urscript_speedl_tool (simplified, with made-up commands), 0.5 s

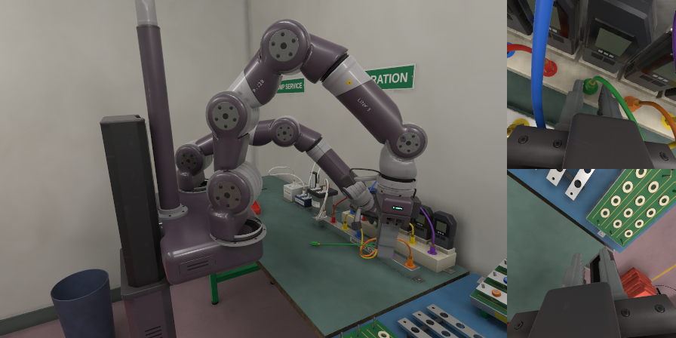R 252 318 538, -9 100 2, -27 0 -96, 23. L 417 460 963, 54 73 42, 62 -2 -78, 23. Base. Camera 533, -1 25 97, 100 5 0

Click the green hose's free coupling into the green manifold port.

right: speedl(in_tool([0.000, 0.000, 0.000, 0.00, 0.00, 0.00]), a=5)
right: rq_move(194)
left: speedl(in_tool([-0.014, 0.016, -0.218, -0.03, 0.01, 0.03]), a=5)
left: rq_move(191)
set_base([0.000, 0.000, 0.000])
